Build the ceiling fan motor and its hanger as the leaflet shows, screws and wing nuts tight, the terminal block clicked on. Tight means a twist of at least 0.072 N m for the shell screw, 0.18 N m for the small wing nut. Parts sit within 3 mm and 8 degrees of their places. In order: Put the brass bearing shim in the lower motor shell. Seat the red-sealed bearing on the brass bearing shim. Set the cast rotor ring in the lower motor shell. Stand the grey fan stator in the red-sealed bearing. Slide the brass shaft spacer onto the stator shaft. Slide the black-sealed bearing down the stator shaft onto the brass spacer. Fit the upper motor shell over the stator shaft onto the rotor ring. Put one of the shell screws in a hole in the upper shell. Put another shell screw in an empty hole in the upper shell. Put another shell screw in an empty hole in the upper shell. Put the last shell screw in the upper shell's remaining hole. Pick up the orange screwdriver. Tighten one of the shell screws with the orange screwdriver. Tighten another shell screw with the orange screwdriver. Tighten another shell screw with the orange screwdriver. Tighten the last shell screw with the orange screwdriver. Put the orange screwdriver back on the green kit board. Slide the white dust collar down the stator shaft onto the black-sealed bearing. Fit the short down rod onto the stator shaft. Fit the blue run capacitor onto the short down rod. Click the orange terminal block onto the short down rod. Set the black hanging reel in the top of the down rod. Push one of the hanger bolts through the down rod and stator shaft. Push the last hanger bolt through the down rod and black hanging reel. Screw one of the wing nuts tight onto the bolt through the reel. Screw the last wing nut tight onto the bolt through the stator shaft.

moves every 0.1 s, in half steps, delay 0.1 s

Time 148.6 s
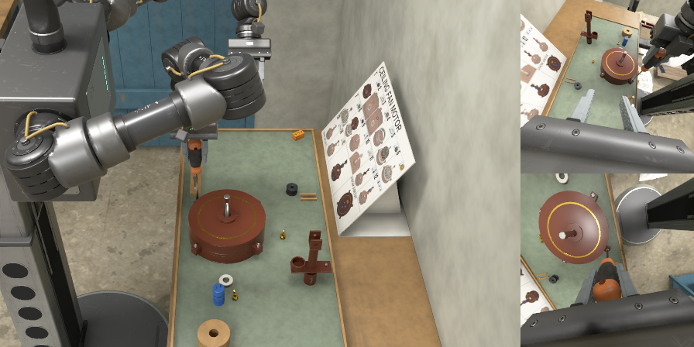C543 R471772552501600500400501498033e496680502 L503753598503571430400500495046e452717682

R497494501502426501500
R498498499500400500500
R501500498500388500500e493480502
R501500498500380500500
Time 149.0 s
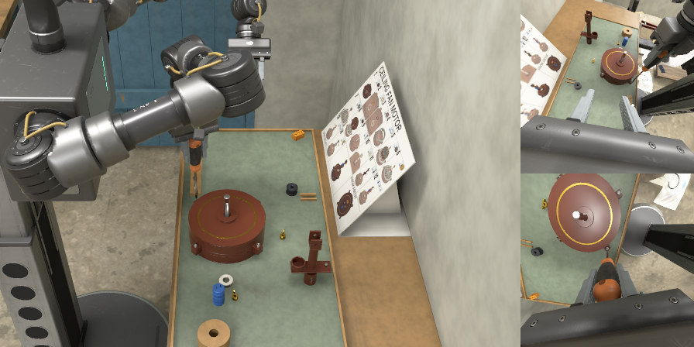C543 R471772552500600500423501437033e495677502 L503753598503571430400500495046e452717682

R500498500500378500500
R500498500500378500500
R500500500500378500500e492480504
R500500500500378500500
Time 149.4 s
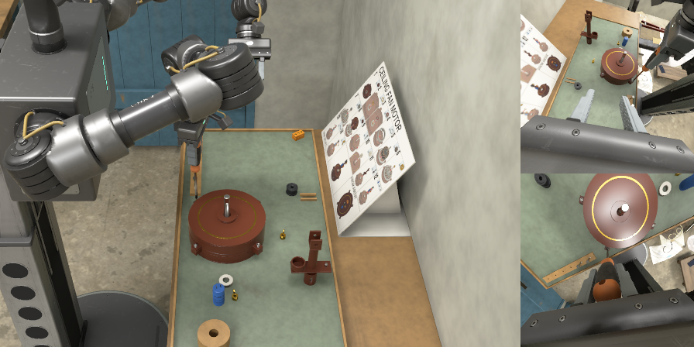C543 R471772552500600500501500400033e494674503 L503753598503571429400500495046e452717682

R500500500500380500500
R498498499500380500500
R498498499502378501500e491482503
R498500499502378501500
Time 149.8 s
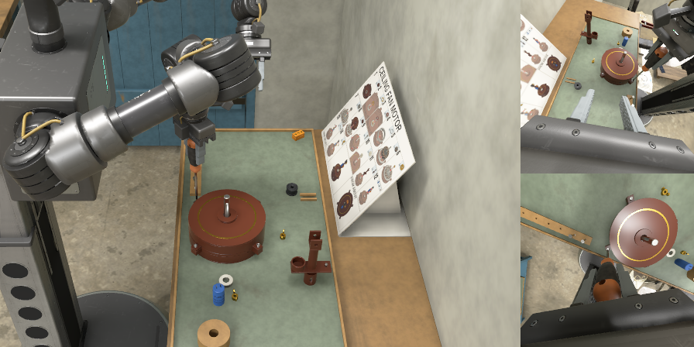C543 R471772552499600500579500438033e492670504 L503753598503571429400500495046e452717682

R501500498500378500500
R501498498500378500500e486480510
R500498500500380500500
R500500500500380500500
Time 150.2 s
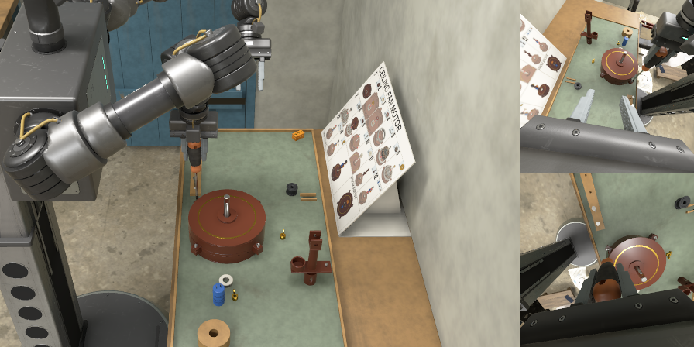C543 R471772552500600500597500523033e489666505 L503753598503571429400500495046e452717682

R501500498500378500500
R500498500500378500500e485480508
R500498500500380500500
R498500499500390500500
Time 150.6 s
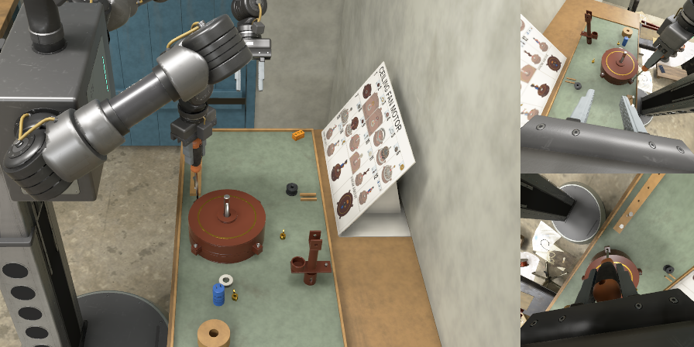C543 R471772552500600499543500590033e487663507 L503753598503571430400500495046e452717682

R498500499500408500500
R501498498500446500500
hold
R501500498500496500500
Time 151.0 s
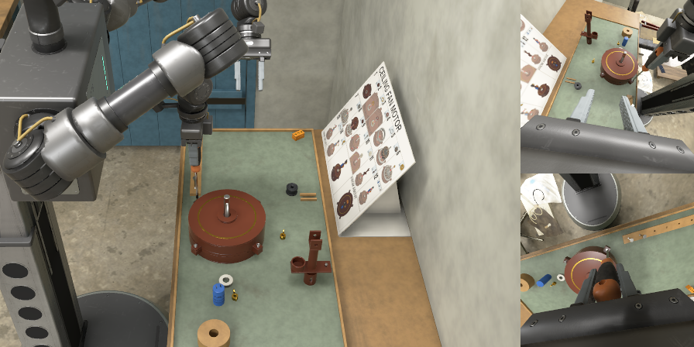C543 R471771552500600500501500600033e486661508 L503753598503571429400500495046e452717682

R500500500
hold
R500500500
R500506500e498500506
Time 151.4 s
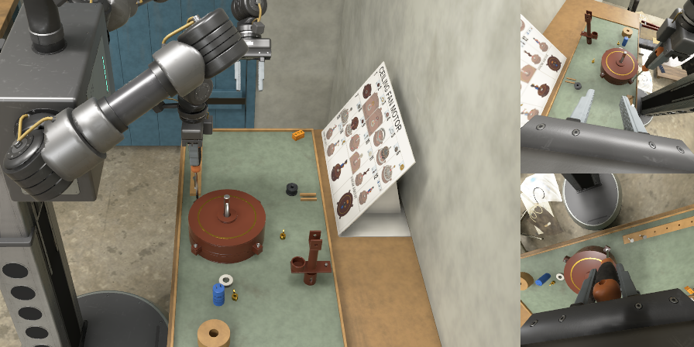C543 R471772552501600499500501600033e486661508 L503753598503571429400500495046e452717682

R500512500500506500500
R500508500500538500500
R499504502502574501500
R500502500502602501500
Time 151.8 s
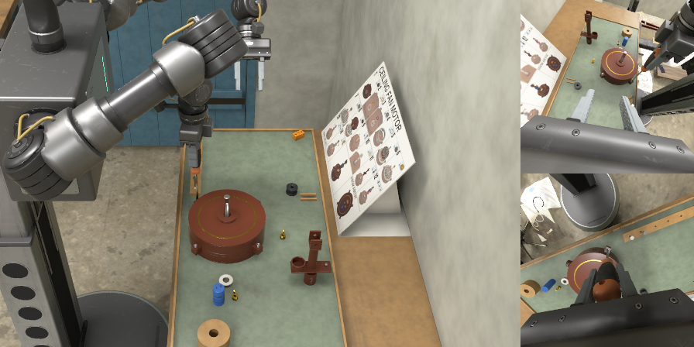C543 R471773552500600499527501596033e486663508 L503753598503571429400500495046e452717682

R500504500502616501500e513518492
R500504500502622501500
R497504501500622500500
R497504501500622500500
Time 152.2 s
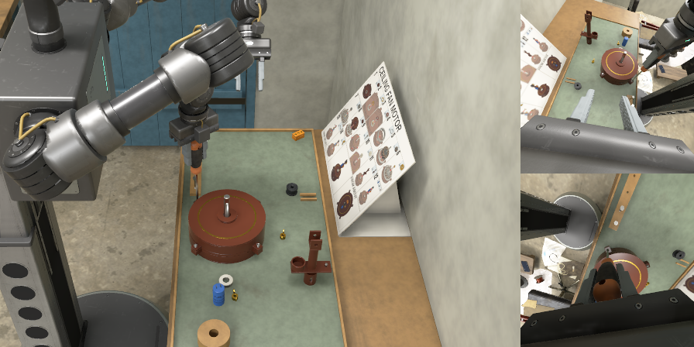C543 R471773552500600499591500542033e489667507 L503753598503571430400500495046e452717682

R500504500502622501500
R500504500502622501500e512520489
R498504499502622501500
R498504499502624501500
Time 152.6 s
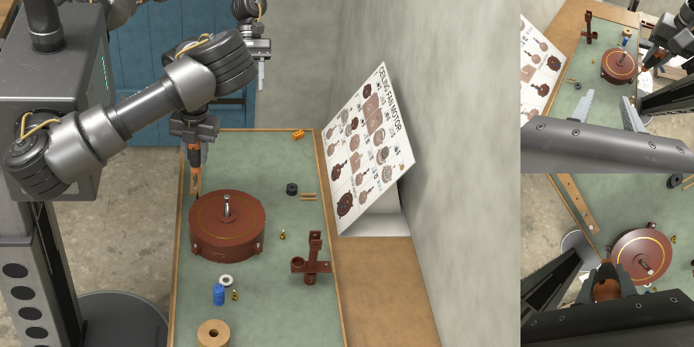C543 R471773552500600500589500455033e491670505 L503753598503571430400500495046e452717682

R498504499502622501500
R497504501501622503500e511520493
R499504502501622503500
R497504501501622503500
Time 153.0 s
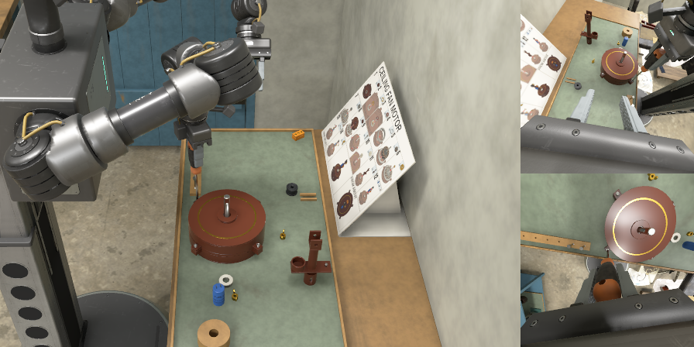C543 R471773552501600500522500402033e493674504 L503753598503571430400500495046e452717682

R497504501501624503500
R497504501502622501500e511520493
R497504501502622501500
R497504501504624501500
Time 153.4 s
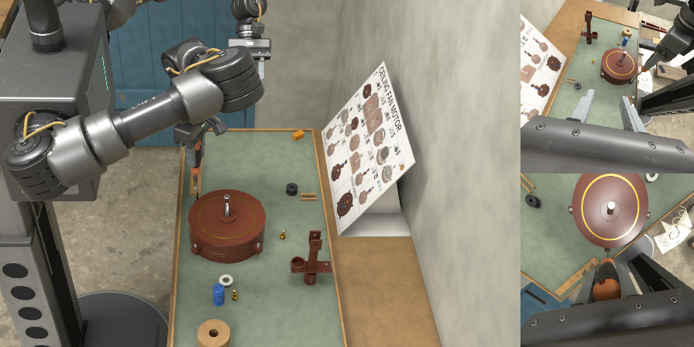C543 R471773552501600499437500422033e495678503 L503753598503571430400500495046e452717682

R497504501504622501500e509520490
R499504502503612503500
R499502502503594503500e504506493
R497496501504558501500
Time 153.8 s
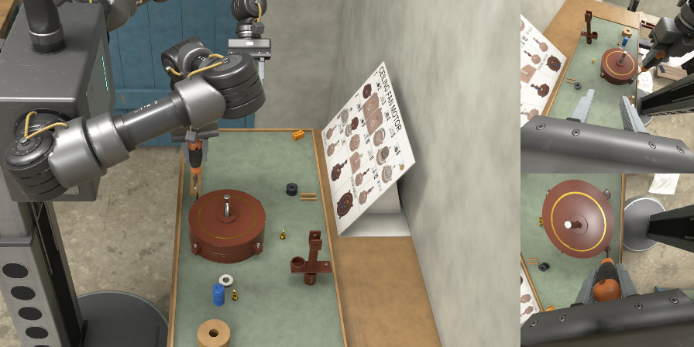C543 R471773552501600499400501491033e496680503 L503753598503571430400500495046e452717682

R497490501502516501500
R499490504502466501500e497484497
R500494500502426501500e495482496
R501498498500400500500
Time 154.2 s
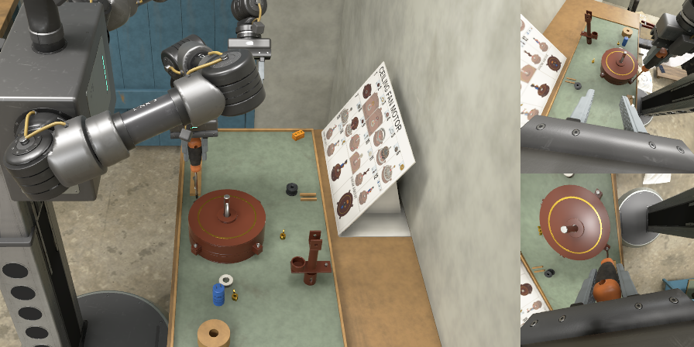C543 R471772552501600500404501473033e495677502 L503753598503571429400500495046e452717682

R500498500500386500500
R500500500500382500500
R498500499500378500500e492480504
R498500499500378500500
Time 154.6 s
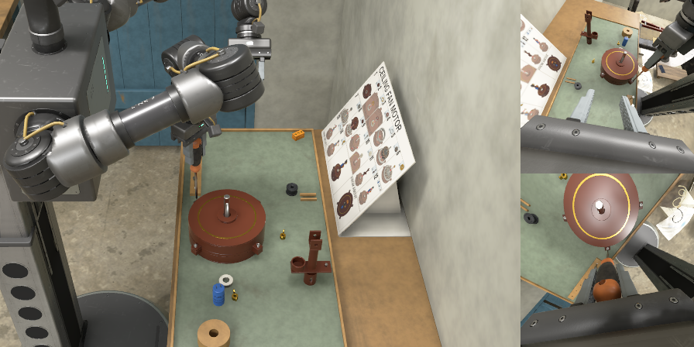C543 R471772552500600500458500409033e494674503 L503753598503571429400500495046e452717682

R500498500500378500500
R500498500500378500500e490480505
R500498500502378501500
R498500499502380501500
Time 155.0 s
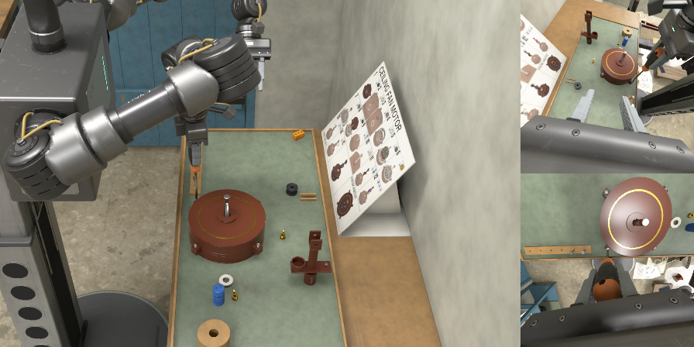C543 R471772553499600500545501411033e492671504 L503753598503571429400500495046e452717682

R499500497500380500500
R498500499500378500500e486478510
R500498500500378500500
R500498500500378500500
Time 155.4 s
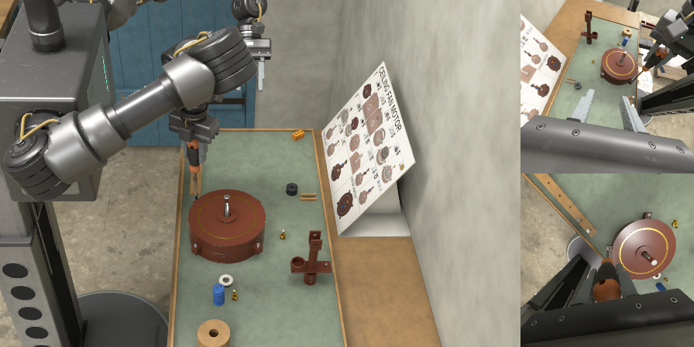C543 R471772552499600500598501478033e489667505 L503753598503571429400500495046e452717682

R501500498500378500500
R501500498502378501500e484480510
R501498498502378501500
R500498500500378500500
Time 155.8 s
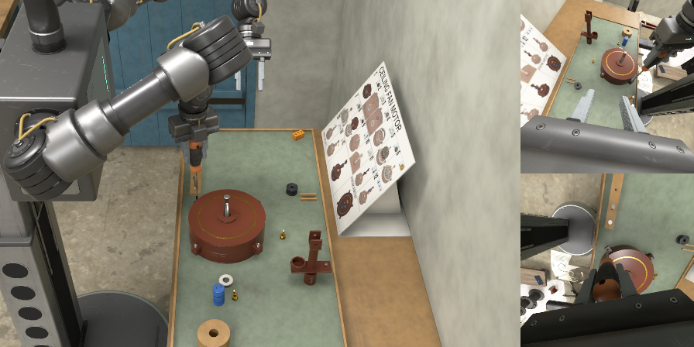C543 R471772552500600500578500563033e487663507 L503753598503571429400500495046e452717682

R498500499500380500500
R500500500500390500500
R500498500500408500500
R500498500500444500500
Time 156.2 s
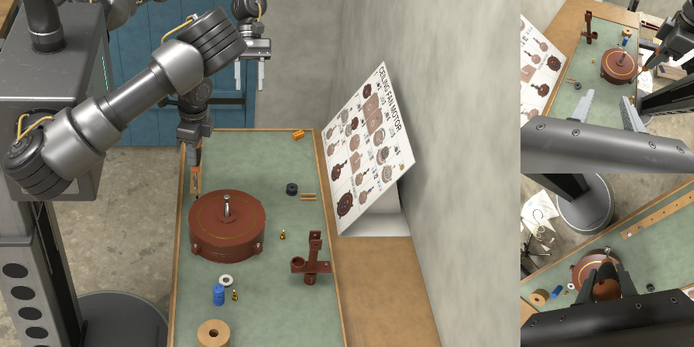C543 R471772552500600500510500600033e485660508 L503753598503571429400500495046e452717682

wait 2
R501500498500500500500
hold
R500500500
hold
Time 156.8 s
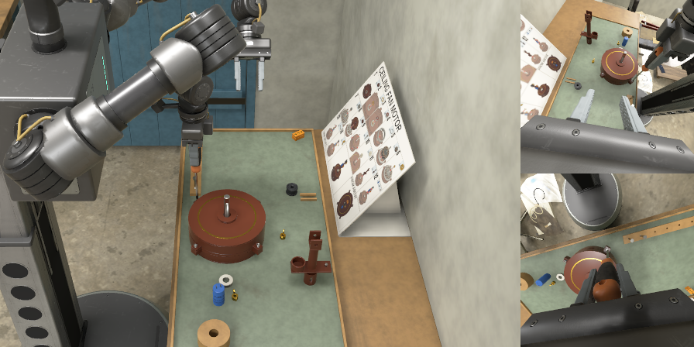C543 R471772552500600500500500600033e485660508 L503753598503571429400500495046e452717682

R500506500
R500512500500506500500e511520499
R500508500500538500500e519530493
R499504502502574501500
R500502500502600501500
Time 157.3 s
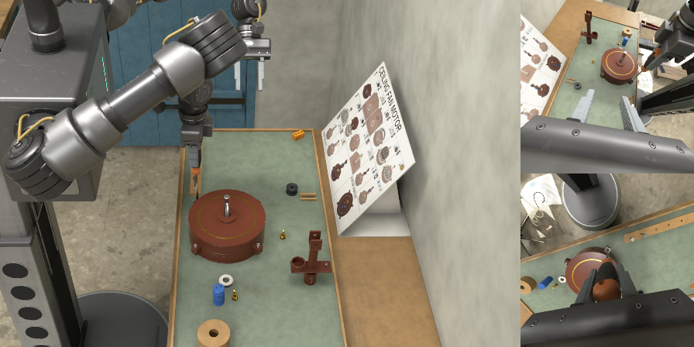C543 R471773552500600499519501598033e487664508 L503753598503571430400500495046e452717682

R500502500503614499500
R498502499503620499500
R500502500500622500500e513518492
R499502502500624500500
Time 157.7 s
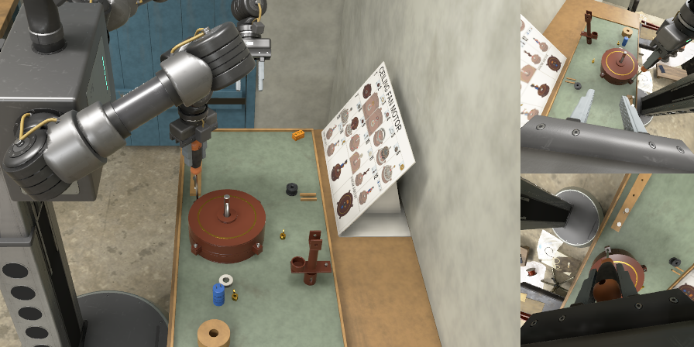C543 R471773552500600499585500552033e490668506 L503753598503571429400500495046e452717682

R500502500500622500500
R498502499502620501500
R498502499502622501500e512520489
R498502499502622501500
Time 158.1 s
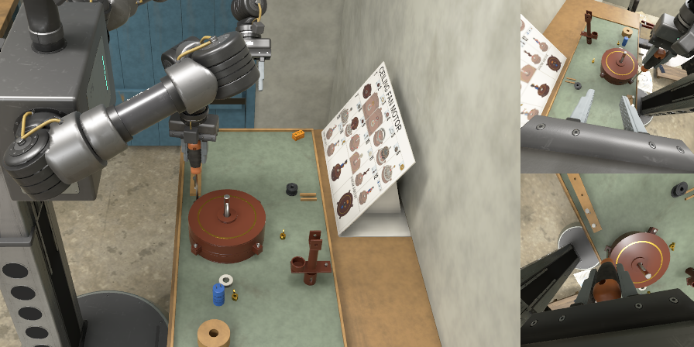C543 R471773552500600500594500466033e492672504 L503753598503571429400500495046e452717682

R498502499501622503500
R497502501501622503500e508520494
R497502501501622503500
R497504501501622503500
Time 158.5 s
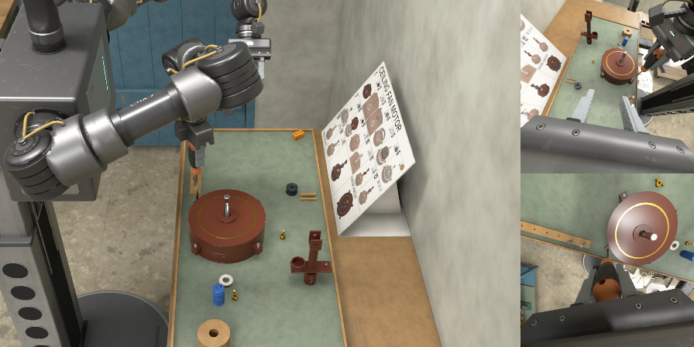C543 R471773552500600500532500405033e494676503 L503753598503571430400500495046e452717682

R497504501502624501500e508514494
R497504501502622501500e503506499
R497504501502622501500
R497504501501622503500
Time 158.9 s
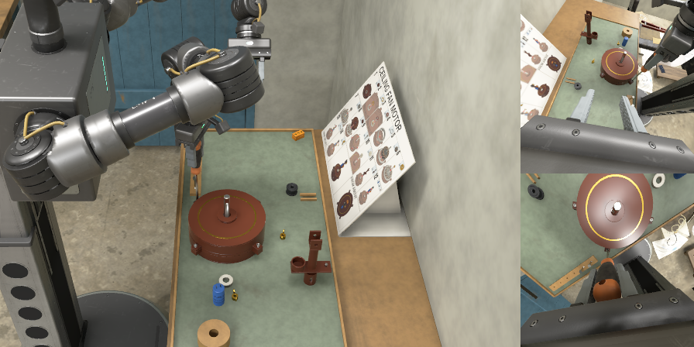C543 R471773552501600500445500416033e495678503 L503753598503571430400500495046e452717682

R499504502503618503500e509518490
R497504501504610501500
R497502501504592501500
R497496501502556501500
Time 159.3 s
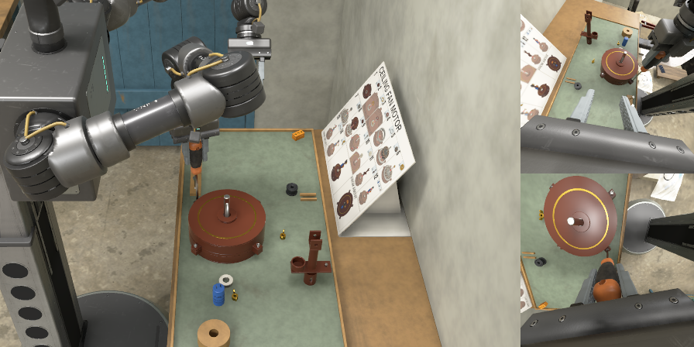C543 R471773552501600499401501484033e496681503 L503753598503571430400500495046e452717682

R499490502501514503500e505508491
R499490502501466503500
R500494500502426501500
R498498499501398498500
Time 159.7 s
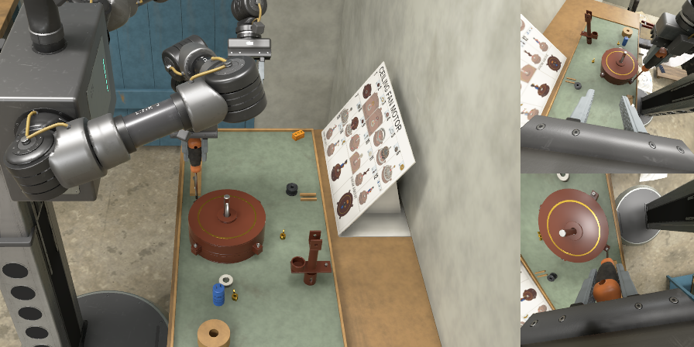C543 R471772552500600500402500482033e496681501 L503753598503571429400500495046e452717682

R498500499500386500500
R500500500500378500500
R500498500500378500500e493478502
R500498500500378500500
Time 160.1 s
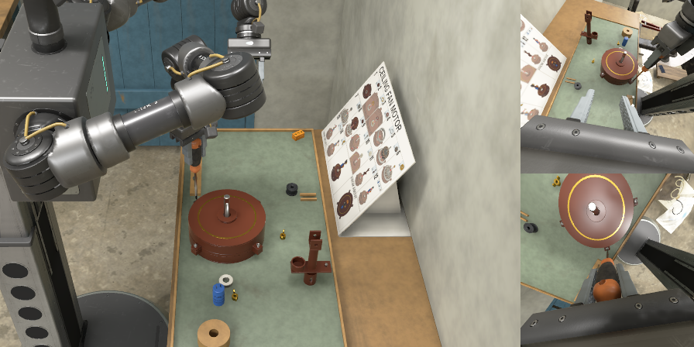C543 R471772552500600501448500415033e495678502 L503753598503571429400500495046e452717682

R498500499500378500500
R498500499502378501500
R500498500502378501500
R503498499500380500500e490478505
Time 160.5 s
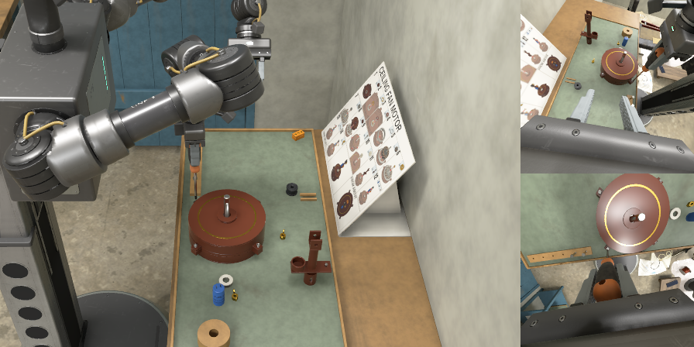C543 R471772552499600500534501406033e494675502 L503753598503571429400500495046e452717682

R500500500500378500500
R498500499500380500500
R498498499500378500500
R500498500500380500500e489478507
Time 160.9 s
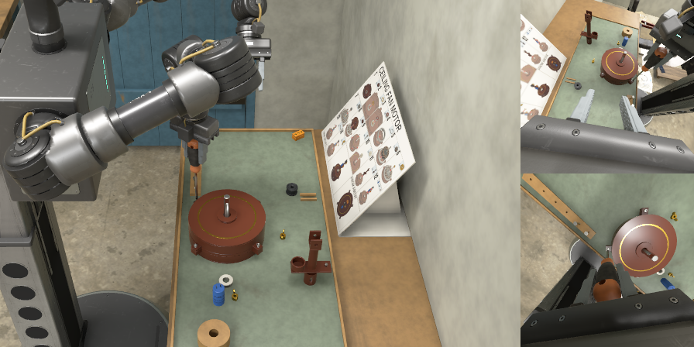C543 R471772552499600500595500468033e492671504 L503753598503571429400500495046e452717682

R501500498502378501500
R498500499502378501500
R501500498500378500500
R500498500500378500500e484478510
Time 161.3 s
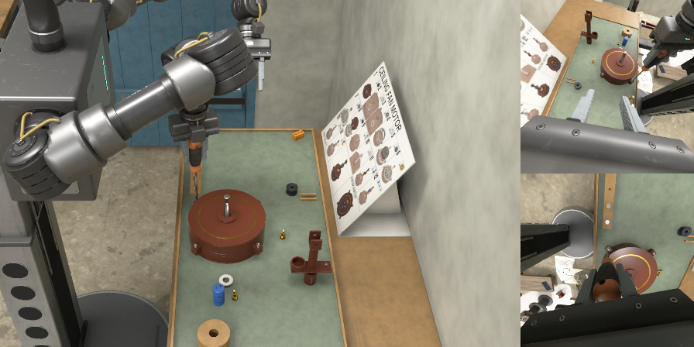C543 R471772552500600500584500554033e490667505 L503753598503571429400500495046e452717682

R500498500500382500500
R501498498500390500500
R500500500500406500500
R500500500500444500500
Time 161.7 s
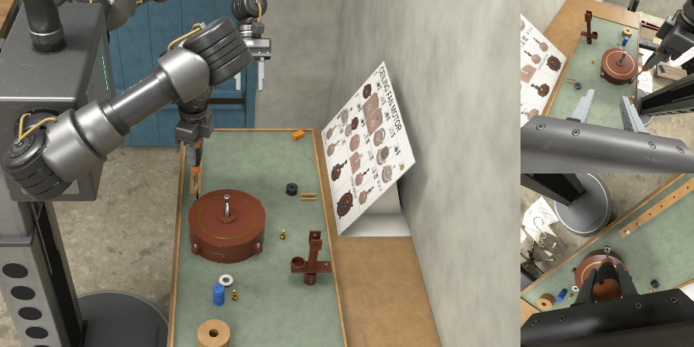C543 R471772552500600500517500599033e487664507 L503753598503571429400500495046e452717682

hold
hold
R498500499500500500500
hold
hold
